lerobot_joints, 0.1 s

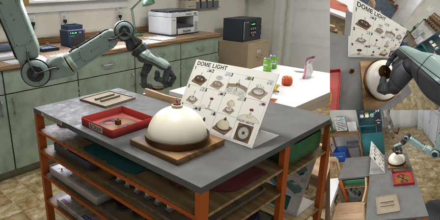R joints 8 8 111 -4 -82 7, 609 -68 206, 0 0 -100, 96 -26 0, 25, tips 22 26 129, 23 85 130, 8 55 75, -13 52 68. Torso joints 836. Base. Camera 148 -1456 606, 32 90 -31, 94 -33 -1
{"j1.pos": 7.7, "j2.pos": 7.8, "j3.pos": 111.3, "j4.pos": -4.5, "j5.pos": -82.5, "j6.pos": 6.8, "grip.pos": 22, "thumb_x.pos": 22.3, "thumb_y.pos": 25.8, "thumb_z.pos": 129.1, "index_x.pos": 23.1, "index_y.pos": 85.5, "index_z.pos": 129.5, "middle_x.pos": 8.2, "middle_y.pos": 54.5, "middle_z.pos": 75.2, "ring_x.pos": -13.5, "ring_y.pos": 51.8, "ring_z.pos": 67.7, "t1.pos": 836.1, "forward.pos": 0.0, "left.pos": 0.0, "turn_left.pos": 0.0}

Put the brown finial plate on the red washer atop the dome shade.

{"j1.pos": 13.0, "j2.pos": 12.4, "j3.pos": 107.9, "j4.pos": -1.7, "j5.pos": -83.2, "j6.pos": 2.1, "grip.pos": 9, "thumb_x.pos": 23.4, "thumb_y.pos": 37.0, "thumb_z.pos": 125.4, "index_x.pos": 24.5, "index_y.pos": 75.5, "index_z.pos": 126.4, "middle_x.pos": 8.2, "middle_y.pos": 53.9, "middle_z.pos": 75.8, "ring_x.pos": -13.5, "ring_y.pos": 51.1, "ring_z.pos": 68.0, "t1.pos": 836.1, "forward.pos": 0.0, "left.pos": 0.0, "turn_left.pos": 0.0}
